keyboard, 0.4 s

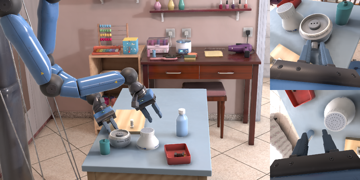R 58 696 1626, 48 88 7, -88 46 14, 40. L -133 797 1710, 46 50 -73, -88 35 -32, 23. Base. Camera 830, -1 33 94, 100 4 0

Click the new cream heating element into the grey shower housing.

R> a53 f8 w78 q1 j12
